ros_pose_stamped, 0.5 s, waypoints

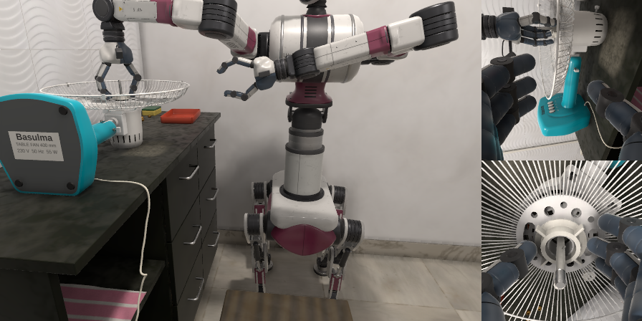R 391 -605 1031, 0 0 -100, 61 -79 0, 48, tips 0 -34 145, 23 42 147, 0 32 147, -23 41 147. L 384 -273 1068, 1 -98 -22, 1 22 -98, 49, tips 0 34 145, 23 -33 147, 0 -32 146, -23 -33 147. Camera 1324 -117 1156, -94 -11 -33, -12 99 0
right_pose: {position: {x: 0.3913, y: -0.6055, z: 1.0311}, orientation: {x: 0.947, y: 0.322, z: 0.000, w: 0.002}}
right_gripper: {position: 0.0481}
right_thumb: {thumb_x: 0.0000, thumb_y: -0.0337, thumb_z: 0.1450}
right_index: {index_x: 0.0230, index_y: 0.0416, index_z: 0.1466}
right_middle: {middle_x: 0.0000, middle_y: 0.0322, middle_z: 0.1467}
right_ring: {ring_x: -0.0230, ring_y: 0.0412, ring_z: 0.1467}
left_pose: {position: {x: 0.3837, y: -0.2730, z: 1.0682}, orientation: {x: 0.000, y: 0.780, z: -0.625, w: 0.005}}
left_gripper: {position: 0.0492}
left_thumb: {thumb_x: 0.0000, thumb_y: 0.0344, thumb_z: 0.1450}
left_index: {index_x: 0.0230, index_y: -0.0329, index_z: 0.1466}
left_middle: {middle_x: 0.0000, middle_y: -0.0324, middle_z: 0.1464}
left_ring: {ring_x: -0.0230, ring_y: -0.0328, ring_z: 0.1467}

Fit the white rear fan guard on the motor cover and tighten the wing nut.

right_pose: {position: {x: 0.3899, y: -0.6046, z: 1.0413}, orientation: {x: 0.903, y: 0.429, z: 0.000, w: 0.002}}
right_gripper: {position: 0.0444}
right_thumb: {thumb_x: 0.0000, thumb_y: -0.0317, thumb_z: 0.1450}
right_index: {index_x: 0.0230, index_y: 0.0414, index_z: 0.1465}
right_middle: {middle_x: 0.0000, middle_y: 0.0314, middle_z: 0.1467}
right_ring: {ring_x: -0.0230, ring_y: 0.0415, ring_z: 0.1466}
left_gripper: {position: 0.0500}
left_thumb: {thumb_x: 0.0000, thumb_y: 0.0349, thumb_z: 0.1451}
left_index: {index_x: 0.0230, index_y: -0.0334, index_z: 0.1467}
left_middle: {middle_x: 0.0000, middle_y: -0.0328, middle_z: 0.1459}
left_ring: {ring_x: -0.0230, ring_y: -0.0329, ring_z: 0.1469}
